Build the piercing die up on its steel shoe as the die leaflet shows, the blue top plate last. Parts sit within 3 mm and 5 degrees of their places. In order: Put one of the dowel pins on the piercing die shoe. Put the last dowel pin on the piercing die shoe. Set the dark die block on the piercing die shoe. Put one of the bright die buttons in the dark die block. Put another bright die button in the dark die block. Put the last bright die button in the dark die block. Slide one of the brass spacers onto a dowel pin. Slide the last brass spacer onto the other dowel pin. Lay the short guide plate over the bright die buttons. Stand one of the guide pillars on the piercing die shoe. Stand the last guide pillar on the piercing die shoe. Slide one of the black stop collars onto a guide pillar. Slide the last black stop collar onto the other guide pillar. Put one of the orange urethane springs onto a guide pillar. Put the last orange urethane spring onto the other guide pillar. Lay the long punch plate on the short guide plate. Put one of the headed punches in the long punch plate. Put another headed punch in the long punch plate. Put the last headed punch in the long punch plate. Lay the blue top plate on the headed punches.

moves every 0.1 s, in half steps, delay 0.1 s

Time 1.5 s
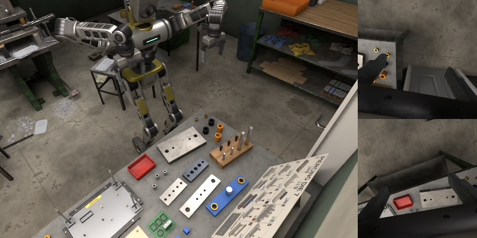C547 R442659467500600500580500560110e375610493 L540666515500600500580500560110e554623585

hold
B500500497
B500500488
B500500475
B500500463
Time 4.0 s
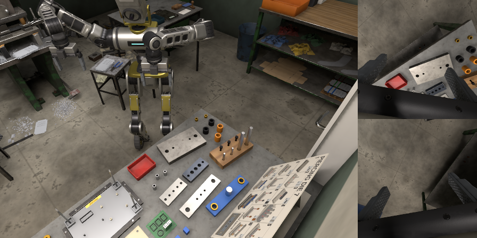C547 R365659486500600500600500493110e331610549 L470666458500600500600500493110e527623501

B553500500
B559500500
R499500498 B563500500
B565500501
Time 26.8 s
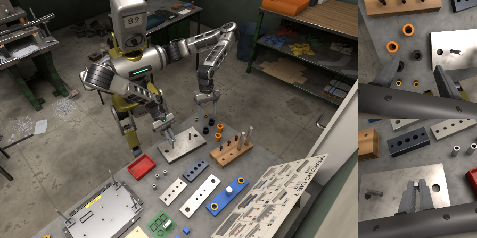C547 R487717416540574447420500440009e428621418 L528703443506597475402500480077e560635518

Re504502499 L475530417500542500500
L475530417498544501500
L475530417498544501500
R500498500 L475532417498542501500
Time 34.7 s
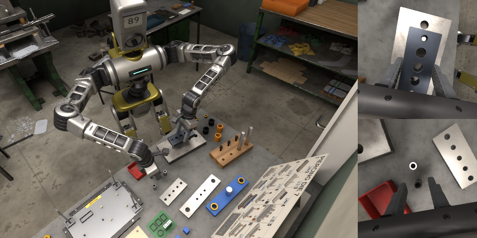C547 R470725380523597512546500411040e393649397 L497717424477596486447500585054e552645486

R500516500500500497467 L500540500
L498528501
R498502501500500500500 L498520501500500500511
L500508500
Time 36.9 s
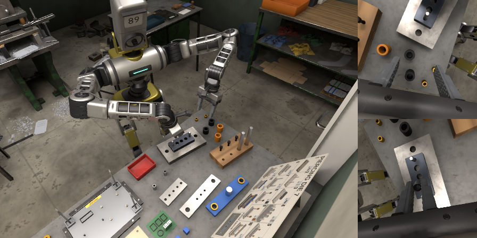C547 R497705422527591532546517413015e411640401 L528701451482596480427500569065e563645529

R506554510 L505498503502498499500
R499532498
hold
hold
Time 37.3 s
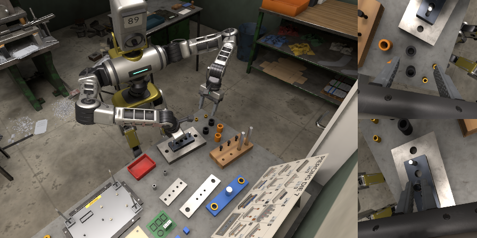C547 R498713424528590533546517413015e413644401 L528700451482596481427500568065e563645529

R500500500
hold
R500508500
R499514498498500501500
R499512498
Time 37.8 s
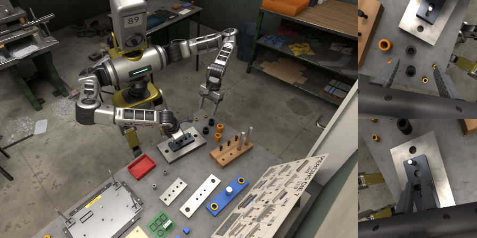C547 R497714423528590532546517413015e413645401 L528700451482596481427500568065e563645529

R502508499
R500506497
hold
R497502497497500500500
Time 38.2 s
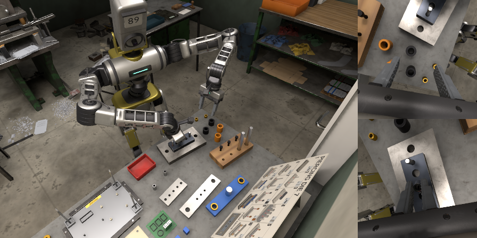C547 R498716423528591532546517413015e413646401 L528700451482596481427500568065e563645529

R499502498491500502500e508482506
R500502500483500504500
R503502503477500506500
R503504503475500505500
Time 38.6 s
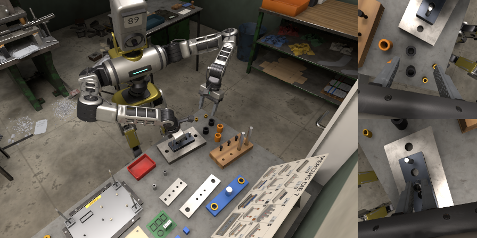C547 R497716423525594522545508411015e416640403 L528700451482596481427500568065e563645529

R501504504478500505500
R501502502487500503500
hold
R500500500
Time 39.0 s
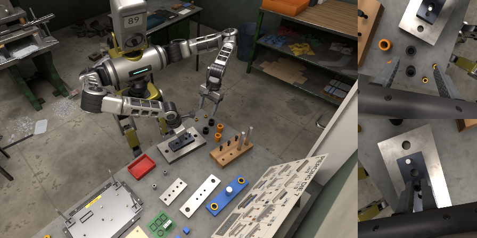C547 R498717424523597512546500411015e420636406 L528700451482596481427500568065e563645529

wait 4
R501500502
hold
hold
R501510502
R500518503
R500518500
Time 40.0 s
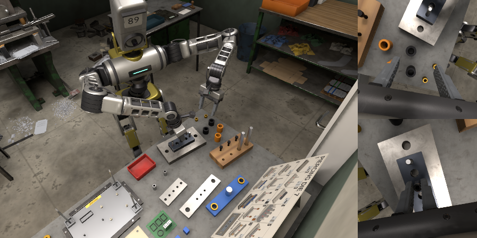C547 R498718424522597512545500411015e420637406 L528700451482596481427500568065e563645529

R500512500500500500512
R500508500
hold
R500500500
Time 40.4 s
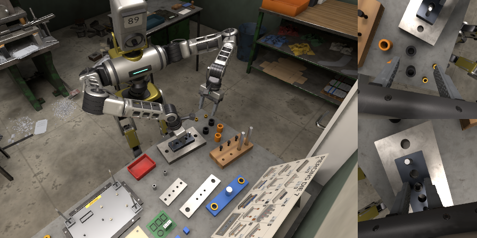C547 R498720424523597512545500411027e421638405 L528700451482596481427500568065e563645529

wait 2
R500496500
R497480500
R490462498
R469446487
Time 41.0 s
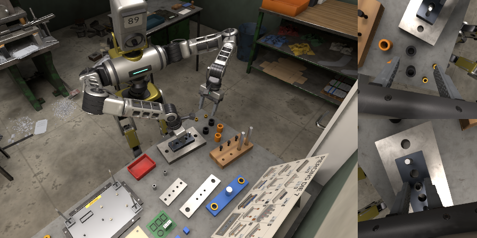C547 R497717424522597512545500411027e419635405 L528700451482596481427500568065e563645529

R445442478 L497500497500500500475
R426456471e417470491 L486504483
R415476467e409480490 L473508465
R408486465e401494491 L457512442
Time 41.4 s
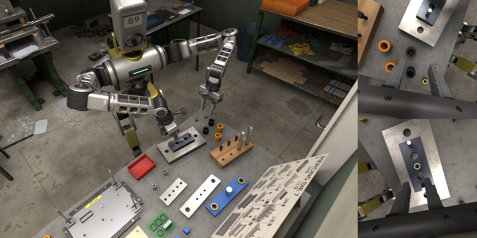C547 R484707419523597511545500411027e402630403 L526701449482596480427500568040e563644524

R407488463e401500497 L444516427
R407488463e402504504 L438518419
R408486465e401508509 L438520419
R408486465e402514514 L438518419
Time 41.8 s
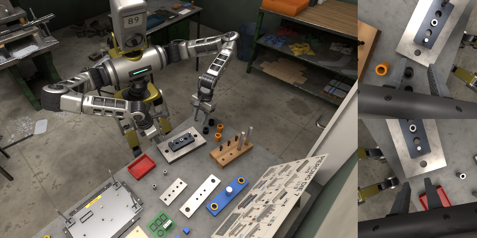C547 R464704411523597512545500411027e380631404 L514705433482597481427500568040e558640502

R410488463e404518520 L438518419
R411488465e411522525 L438518416
R413488468e417526528 L439518418
R431490474e435522525 L439518418
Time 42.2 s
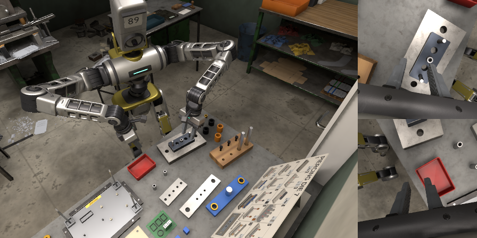C547 R444701404523597512545500411027e359636409 L501709415482597481427500568040e548641482

R453494482 L438518419
R477496491 L439518418
R493498495 L439518418
L441520419
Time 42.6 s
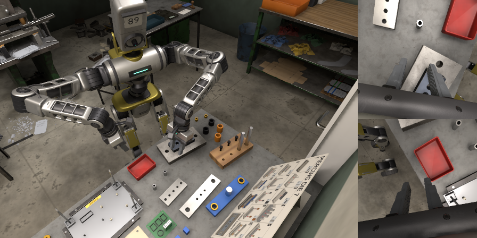C547 R436700400523597512545500411027e354638412 L487713397482597481427500568040e533646465

L444524424
L462532448
L481536474
L497524490
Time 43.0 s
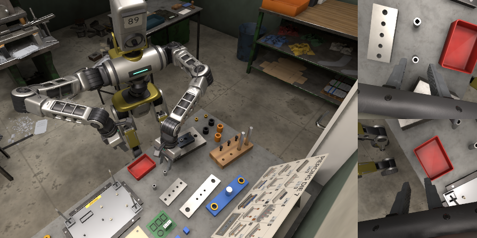C547 R436700400523597512545500411027e354638412 L477719384482597481427500568040e520654457

hold
hold
hold
L502516499
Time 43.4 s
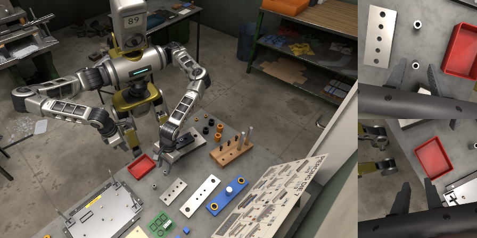C547 R436700400523597512545500411027e354638412 L476721383482596481427500568040e519654457

L502532499
L502530499
L500518500
hold
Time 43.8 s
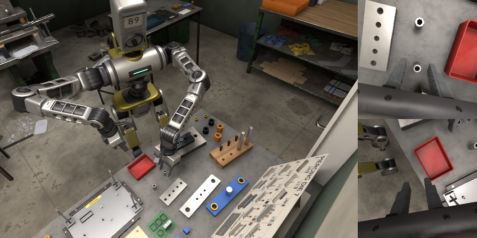C547 R436700400522597512545500411027e354638412 L477726383482596481427500568040e519657456

hold
hold
L502500499500500500467
hold
hold
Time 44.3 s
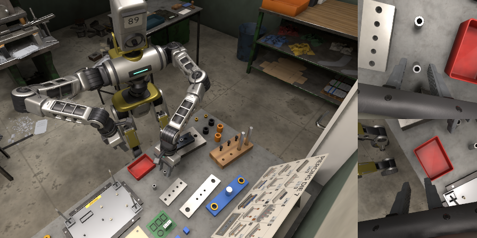C547 R436700400523597512545500411027e354638412 L477727383482596481427500568014e519658456

hold
L501488504
L503464510501502502500
L512444529502504506500e536458522
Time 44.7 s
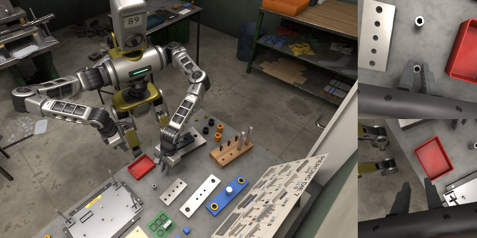C547 R436700400523597512545500411027e354638412 L477725384482596481427500568014e520655457

L523436556502508512500e567454540
L531434575502510514500
L534436584503512516500
L535438588503512516500
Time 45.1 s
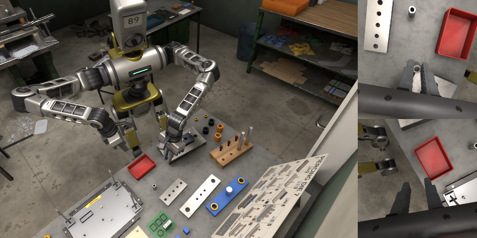C547 R436700400523597512545500411027e354638412 L482711396473595483431494572014e537647468

L534440591503512516500
L534468584503514516500
L528516571503512513500
L518550550505508509500
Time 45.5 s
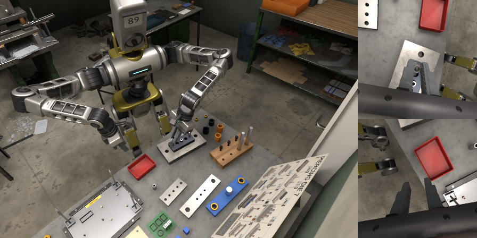C547 R436700400523597512545500411027e354638412 L489702415461591487439486578014e551647484

L509558524
L501544504
L500520500
hold
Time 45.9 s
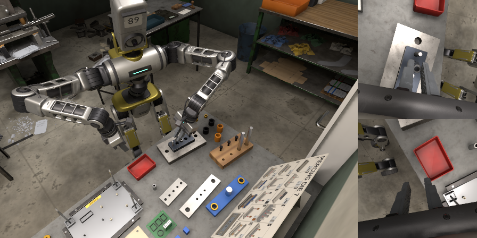C547 R436700400523597512545500411027e354638412 L491713419458590490442482579014e553652485

hold
L500506500
L500512500498500501500
L500514500
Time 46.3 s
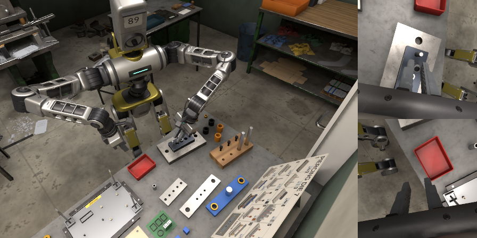C547 R436700400523597512545500411027e354638412 L491713419458590489442483579014e553653485

L502510499
L502506499
L503502500
L504502499499500496500
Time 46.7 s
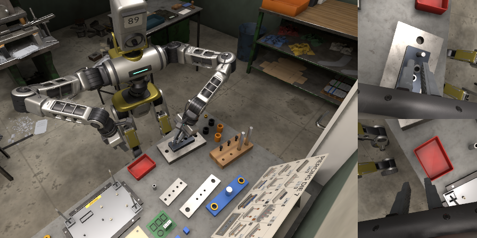C547 R436700400523597512545500411027e354638412 L491715419458590489442483580014e553654485

L502502499498500491500
L500502500496500483500
L498502501495500475500e483466483
L496504501495500475500
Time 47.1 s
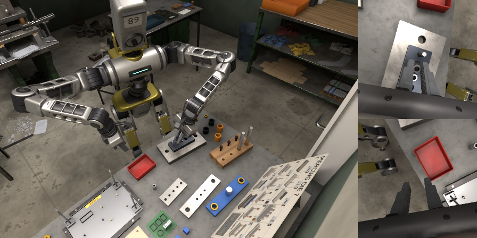C547 R436700400523597512545500411027e354638412 L491716419467593486441490580014e551649483

L496504501495500478500
L496502501497500487500
hold
L500500500
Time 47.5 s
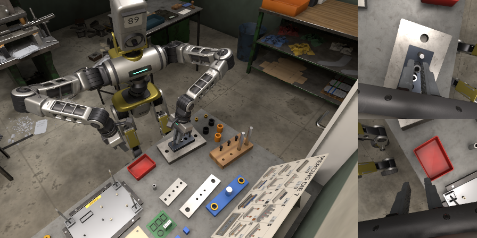C547 R436700400523597512545500411027e354638412 L490716419479596484440501580014e548646481

hold
R502500499500500500513 L500502500
R511508488 L498510501
R525516474 L498518501
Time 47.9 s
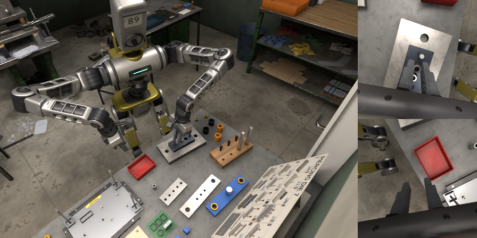C547 R436700400523597512545500411039e355637411 L491717419479596484440500580014e548646480

R541528458 L500518500
R555536447 L502514499500500500513
R558540441
R559540440 L500502500
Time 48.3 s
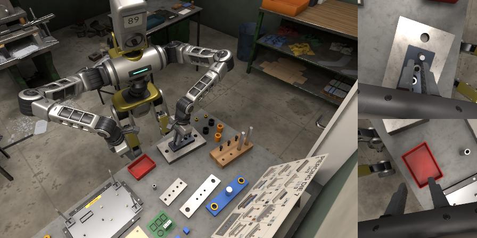C547 R446707390522597512545501411040e368638404 L491720419479596484440500580027e548648480

R561538439e575514474
R561540439e580518477 L500496500
R561540439 L503478500
R556538443 L511458504
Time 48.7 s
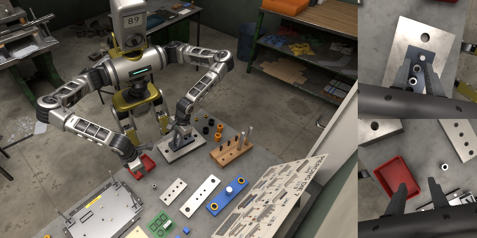C547 R459715377522597512546501411040e386643399 L491720419479596484440500580027e549647480

R544528456 L536444509e517472533
R530520470 L561442517500502500500e525474549
R516510484 L580458522500504500500
R505502493 L593476524501504502500
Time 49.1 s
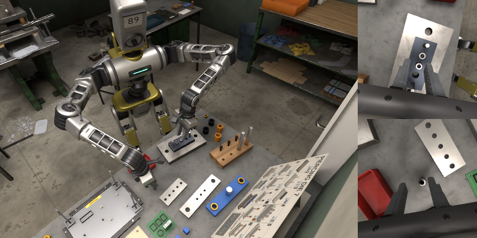C547 R467721368522597512545501411040e396648397 L503707423479596484441501581027e554643491

L599482525501504502500
L599486525502504499500
L599486525502504499500
L599486525500504500500e517504551
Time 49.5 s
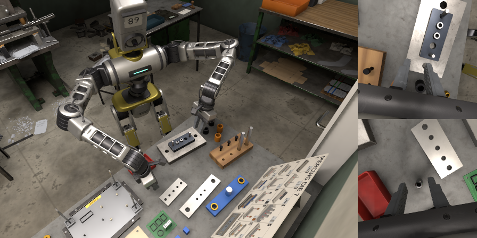C547 R467721368522597512545500411040e396648397 L522704427478596485443500582027e560645504

L597486526500504500500
L593486524500504497500
L575490518502504499500
L551492512
